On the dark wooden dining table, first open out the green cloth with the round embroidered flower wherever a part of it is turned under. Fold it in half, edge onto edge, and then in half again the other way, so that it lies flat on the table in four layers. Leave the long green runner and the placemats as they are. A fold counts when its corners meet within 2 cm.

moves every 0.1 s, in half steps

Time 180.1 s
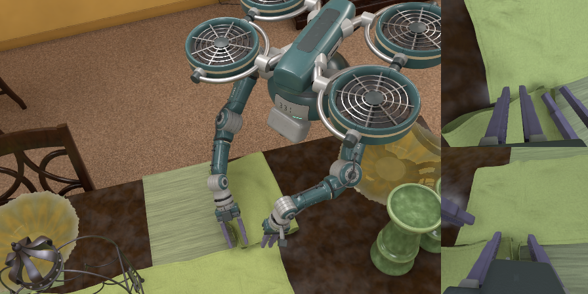C554 R473874406522572434402518487046e473811495 L496871403470595490406469488016e564811434

R514512500
R519504504
R519502504
R519502504
R517502502
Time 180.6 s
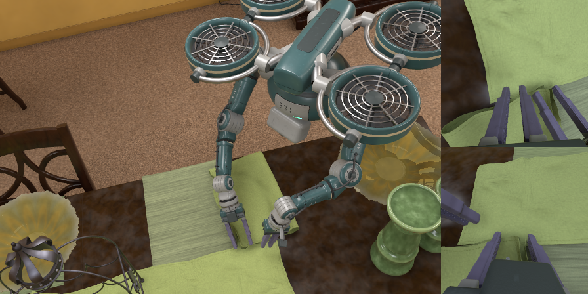C554 R477876406521572434402517488046e474813497 L496871403470595490406469488016e564811434

R516502504
R513504504
R507502501
hold
hold
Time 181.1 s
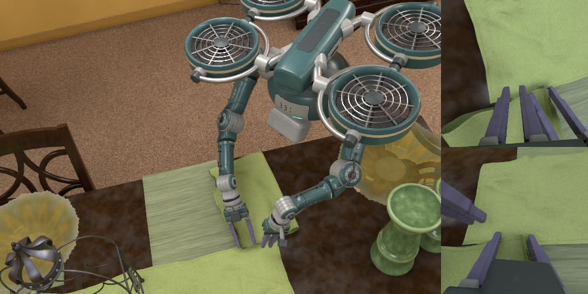C554 R480876407521572434402517488046e474814498 L496871403470595490406469488016e564811434

hold
R500502500
R500506500499498499500
R499508501
R497508500
hold
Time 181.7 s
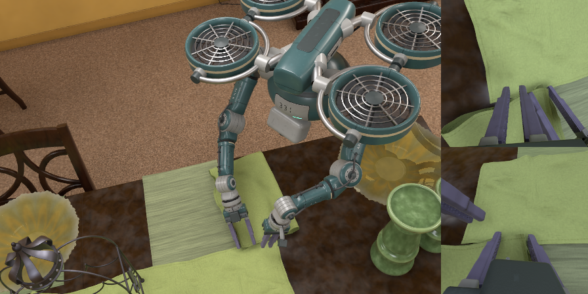C554 R479878407522572434402518487046e475814497 L496871403470595490406469488016e564811434

hold
hold
R499502501
R499504501500502500500
R499506501
hold
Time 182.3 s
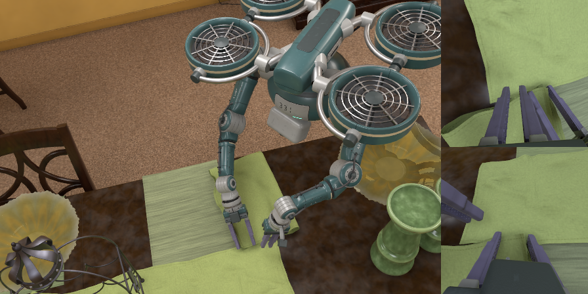C554 R479878407522572434402518487046e475814497 L496871403470595490406469488016e564811434

R499500501501500501500
R497494503
R497490503
R497484503
R493476504
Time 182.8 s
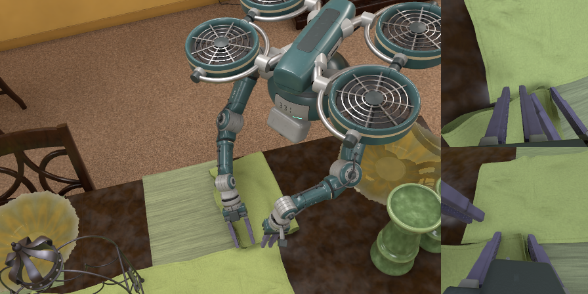C554 R479876407521572434402517488046e473814498 L496871403470595490406469488016e564811434

R489468506499500501500
R479464513499500510500e460490525
R475462521498500517500
R475470526498500523500
R482478525496500521500
